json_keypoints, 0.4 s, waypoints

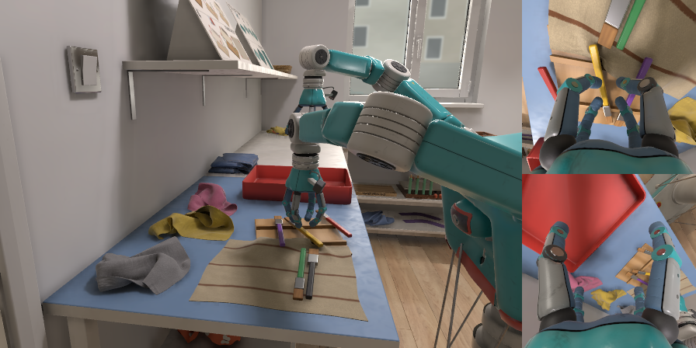R 505 -284 229, 0 0 -100, 0 100 0, 126, tips 0 -73 123, 72 0 123, 0 72 123, -72 0 123. L 505 26 62, 0 -1 -100, 37 93 -1, 32, tips 0 23 123, 22 0 123, 0 -22 123, -22 0 124. Base. Camera 464 826 371, 17 -95 -24, -98 -18 0
{"right": {"points": [505.3, -284.2, 348.7, 505.2, -357.3, 228.7, 505.1, -211.2, 228.7], "thumb": [0.0, -72.5, 123.2], "index": [72.4, 0.0, 123.3], "middle": [0.0, 72.4, 123.3], "ring": [-72.4, 0.0, 123.3]}, "left": {"points": [504.6, 27.5, 181.9, 514.5, 50.3, 61.7, 495.1, 2.3, 62.2], "thumb": [0.0, 22.7, 123.3], "index": [22.2, 0.0, 123.0], "middle": [0.0, -22.4, 123.0], "ring": [-22.5, 0.0, 123.6]}, "base": [0.0, 0.0, 0.000]}

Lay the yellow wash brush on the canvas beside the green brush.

{"right": {"points": [505.3, -284.3, 348.6, 505.2, -357.4, 228.6, 505.1, -211.3, 228.5]}, "left": {"points": [506.9, -3.8, 164.6, 512.1, 21.5, 44.6, 499.6, -28.4, 44.6], "thumb": [0.0, 22.6, 123.3], "index": [21.9, 0.0, 123.1], "middle": [0.0, -22.1, 122.9], "ring": [-22.4, 0.0, 123.6]}}
